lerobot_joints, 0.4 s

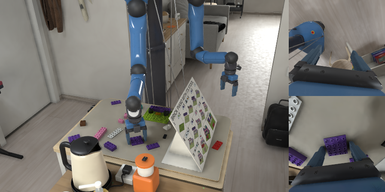R joints 34 19 74 0 -93 -19, 471 -479 22, 0 0 -100, 27 96 1, 78. L joints -1 -2 109 0 -107 -93, 420 213 72, 0 0 -100, 100 -6 0, 94. Torso joints 735. Base. Camera 1527 -988 938, -77 41 -49, 50 86 -6
{"right_j1.pos": 34.2, "right_j2.pos": 18.8, "right_j3.pos": 74.0, "right_j4.pos": 0.3, "right_j5.pos": -92.8, "right_j6.pos": -18.6, "right_grip.pos": 83, "left_j1.pos": -0.5, "left_j2.pos": -1.9, "left_j3.pos": 109.4, "left_j4.pos": -0.2, "left_j5.pos": -107.3, "left_j6.pos": -92.7, "left_grip.pos": 100, "t1.pos": 734.6, "forward.pos": 0.0, "left.pos": 0.0, "turn_left.pos": 0.0}

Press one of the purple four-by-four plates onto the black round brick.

{"right_j1.pos": 34.1, "right_j2.pos": 18.8, "right_j3.pos": 74.1, "right_j4.pos": 0.0, "right_j5.pos": -92.7, "right_j6.pos": -18.8, "right_grip.pos": 41, "left_j1.pos": -0.5, "left_j2.pos": -1.9, "left_j3.pos": 109.4, "left_j4.pos": -0.2, "left_j5.pos": -107.3, "left_j6.pos": -92.7, "left_grip.pos": 100, "t1.pos": 734.6, "forward.pos": 0.0, "left.pos": 0.1, "turn_left.pos": 0.0}
